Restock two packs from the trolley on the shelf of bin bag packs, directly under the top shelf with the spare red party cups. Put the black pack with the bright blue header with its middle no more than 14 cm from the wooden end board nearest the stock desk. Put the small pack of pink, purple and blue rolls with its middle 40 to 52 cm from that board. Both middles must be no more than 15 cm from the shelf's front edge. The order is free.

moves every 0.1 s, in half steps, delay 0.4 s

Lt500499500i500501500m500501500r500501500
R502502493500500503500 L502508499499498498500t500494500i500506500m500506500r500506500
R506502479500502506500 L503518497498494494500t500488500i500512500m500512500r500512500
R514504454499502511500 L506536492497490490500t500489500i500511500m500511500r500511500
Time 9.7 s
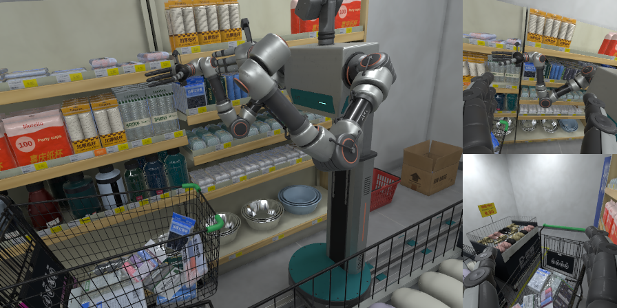C522 R426535564442507419419503558126t500425645i523574647m500574647r477574647e499607606 L506516491471507595595490530126t500576645i523426647m500426647r477426647e566582444

R521506429501502520500 L511556488494484484500t500490500i500505500m500505500r500505500
R531508416501504526500 L513570484492478481500i500504500m500504500r500504500
R540506411500504531500 L515578484492478478500t500502501i500501500m500501500r500501500
R547506416500502534500 L514582486491476477500t500492502i500508501m500508501r500508501
R550506423499502535500 L512582487489476475500t500500499i500502500m500502500r500502500
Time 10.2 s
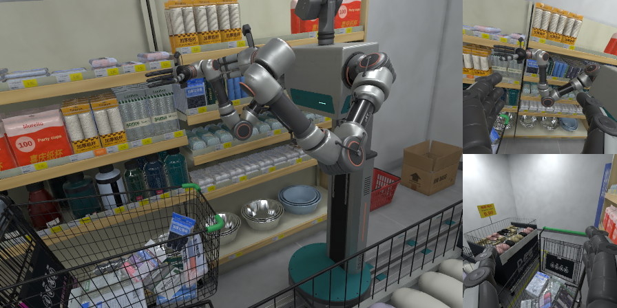C522 R428536554441502420420496559126t500425645i523574647m500574647r477574647e504610601 L507524490464512592591484538107t500563645i523438647m500438647r477438647e573587442

R555508432499502535500 L512582487489476475500t500496500i500502500m500502500r500502500
R560508438499500535500 L512582487491476477500t500485500i500507500m500507500r500507500
R564510443497500537500 L514582486491476477500t500500499i500500499m500500499r500500499
R567514449497498537500 L514582486489476475500t500491500i500504500m500504500r500504500e559510492
R572518455497498537500 L511582485489476475500t500507498i500495499m500495499r500495499
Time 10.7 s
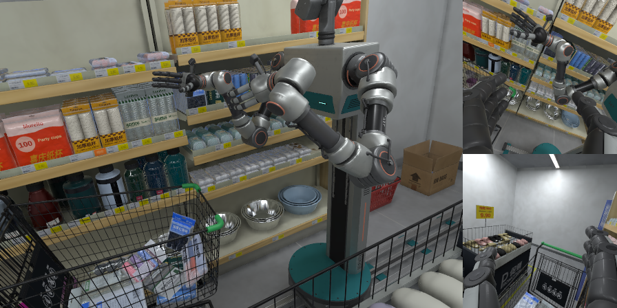C522 R442537532441483421427471562126t500425645i523574647m500574647r477574647e522618592 L511547486449530580574469559099t500559646i523443647m500443647r477443647e593594437

R576522459496498535500 L511582488491476477500i500496500m500496500r500496500
R579528467496496535500 L512582487491476477500t500507499
R586532472493496535500 L512580487491476477500
R588538480492496533500 L511580488489476475500
R588542486492496531500 L511582488489476475500
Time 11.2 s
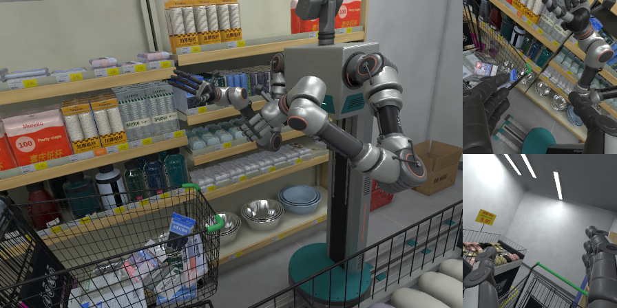C522 R464541518452460422442447563126t500425645i523574647m500574647r477574647e538626595 L514573481440551562547460578097t500557645i523443647m500443647r477443647e610597435

R587546494491496526500 L511582485488476476500e527502501
R588548501489496525500 L511582485489476478500
R587550510488496520500 L510582487491476477500
R584552518489496518500 L510582487489476475500
R580554524487498516500 L511580488489476475500
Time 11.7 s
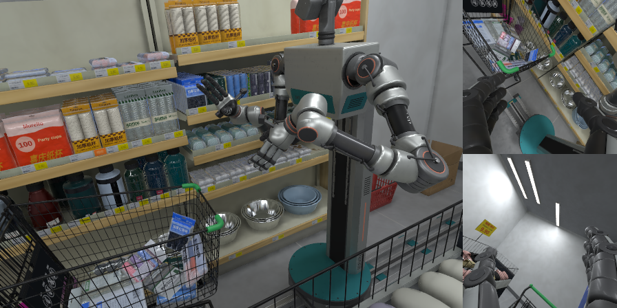C522 R487551514466443425456438566126t500425645i523574647m500574647r477574647e550632612 L517594477441568545521460589100t500560645i523442647m500442647r477442647e621597434

R578556531486500512500 L511582488489476475500
R574556537487500509500 L510582487491476477500
R572556544487502506500 L511582485491476477500e490520516
R564554548488504505500 L510578487491476477500e487524519
R557550549488504502500 L509572489490478479500
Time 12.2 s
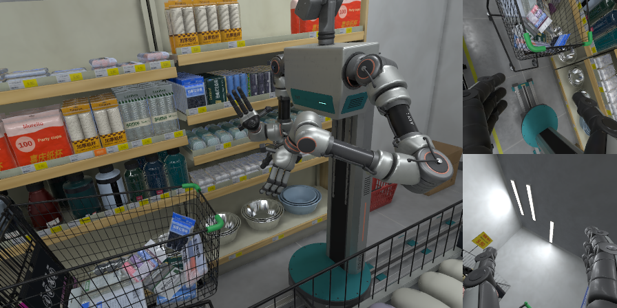C522 R510565520476431432466440573126t500425645i523574647m500574647r477574647e561634630 L520617473451583525491466594100t500560645i523442647m500442647r477442647e624598435

R545540541492502499500 L506558492491482484500
R530528527494502500500 L503538495494488487500
R514516514 L502520496496494493500
L500508497
R500502500
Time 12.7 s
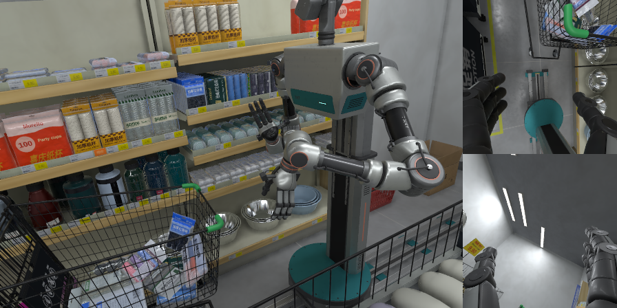C522 R527578533476423440470447580126t500425645i523574647m500574647r477574647e574631646 L523638470464593509466478591100t500560645i523442647m500442647r477442647e621603439

hold
hold
B502500497
B506500488
B512500476
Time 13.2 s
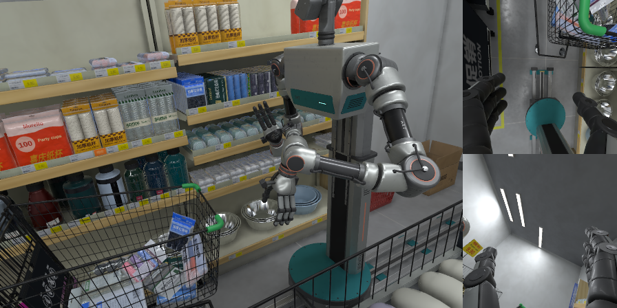C522 R529580535476423441470448580126t500425645i523574647m500574647r477574647e575631647 L524641469467594507462480591100t500560645i523442647m500442647r477442647e620604440

B518500464
B523501454
B528502445
B532503438
B535505432
B537508427
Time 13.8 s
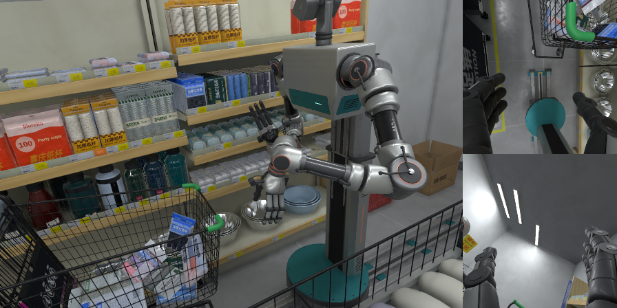C522 R519580540470423444479448583126t500425645i523574647m500574647r477574647e576631647 L506641475468594510472480594100t500560645i523442647m500442647r477442647e599604436

B538510424
B538512424
B536514426
B533515430
B529516435
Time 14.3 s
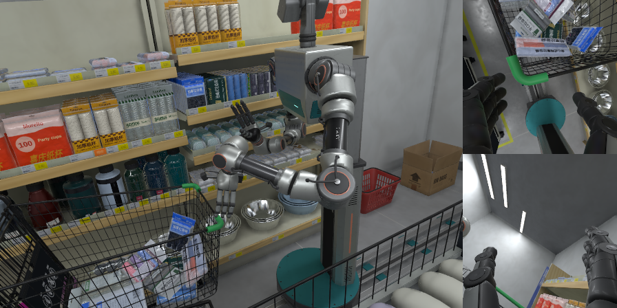C522 R495580553456423454502448586126t500425645i523574647m500574647r477574647e579631642 L466641495472594518498480598100t500560645i523442647m500442647r477442647e545604432

B525515442
B521514450
B516512460
B511509471
B506505482
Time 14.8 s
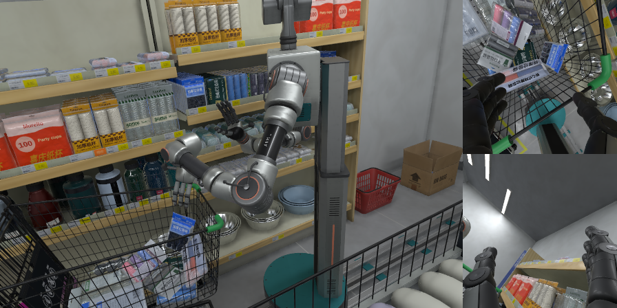C522 R478580568446423467524448582126t500425645i523574647m500574647r477574647e582631631 L434641518478594525524480595100t500560645i523442647m500442647r477442647e494604437

hold
L503498500
hold
hold
hold
